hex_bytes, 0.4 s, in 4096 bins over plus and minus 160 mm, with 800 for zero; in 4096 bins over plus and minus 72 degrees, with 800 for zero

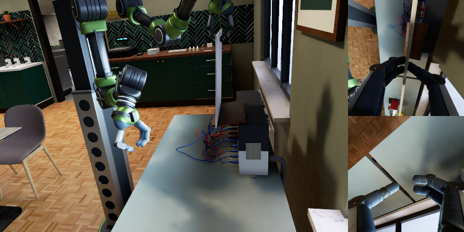R -171 395 750, 13 99 -8, 64 -2 77, 25, tips 0 -22 129, 12 21 130, -12 21 130. L 165 98 1028, -10 99 2, 97 10 -20, 0, tips 0 8 143, 12 -7 146, -12 -8 146. Base. Camera 679, -4 36 93, 99 11 0

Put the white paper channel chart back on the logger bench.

800800800800800800CCD8008008008008008008008008004DF4B89047FF802807FFF80080B812800800800800800800800800800
